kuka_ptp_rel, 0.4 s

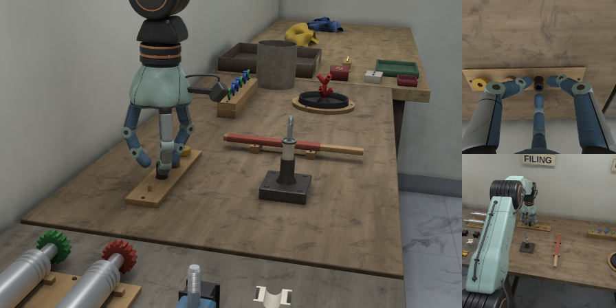R joints 22 51 61 5 59 -60, 578 -243 839, 0 1 -100, 82 58 1, 30, tips 0 -22 146, 20 12 147, -20 12 146. Torso joints 240. Camera 643 634 1168, -18 -92 -34, -98 18 4

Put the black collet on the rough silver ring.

PTP_REL {A1 -0.01, A2 0.72, A3 0.00, A4 0.04, A5 -0.71, A6 -0.06}
GRIP(16.5)
SET_thumb({thumb_x 0.0, thumb_y 6.1, thumb_z 0.0})
SET_index({index_x -4.4, index_y -2.1, index_z 0.1})
SET_middle({middle_x 4.0, middle_y -2.1, middle_z 0.0})
